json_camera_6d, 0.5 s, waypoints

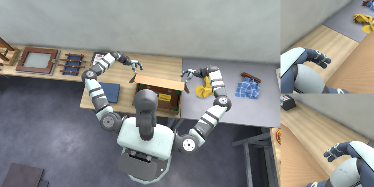R 323 -107 1282, -57 64 51, -22 -72 66, 57, tips 14 5 105, 20 75 105, 6 75 105, -8 33 56. L -12 -170 1326, 42 82 39, -60 57 -56, 59, tips 15 -4 104, 20 -76 105, 6 -76 106, -8 -33 56. Base. Camera 1397, -4 -38 -92
{"right": {"position": [0.323, -0.107, 1.282], "rotation": [-0.790, -0.269, -0.551, -0.216, -0.718, 0.661], "gripper": 0.057, "thumb": [0.014, 0.005, 0.105], "index": [0.020, 0.075, 0.105], "middle": [0.006, 0.075, 0.105], "ring": [-0.008, 0.033, 0.056]}, "left": {"position": [-0.012, -0.170, 1.326], "rotation": [0.683, 0.002, -0.730, -0.600, 0.572, -0.559], "gripper": 0.059, "thumb": [0.015, -0.004, 0.104], "index": [0.020, -0.076, 0.105], "middle": [0.006, -0.076, 0.106], "ring": [-0.008, -0.033, 0.056]}, "base": [0.000, 0.000, 0.000]}

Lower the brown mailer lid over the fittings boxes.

{"right": {"position": [0.364, -0.098, 1.286], "rotation": [-0.795, -0.275, -0.541, -0.180, -0.745, 0.642], "gripper": 0.066, "thumb": [0.013, 0.000, 0.105], "index": [0.020, 0.079, 0.105], "middle": [0.006, 0.079, 0.105], "ring": [-0.008, 0.033, 0.055]}, "left": {"position": [-0.051, -0.174, 1.339], "rotation": [0.686, -0.001, -0.728, -0.576, 0.611, -0.544], "gripper": 0.066, "thumb": [0.013, 0.000, 0.105], "index": [0.020, -0.079, 0.105], "middle": [0.005, -0.079, 0.105], "ring": [-0.008, -0.034, 0.055]}, "base": [0.000, 0.000, 0.000]}
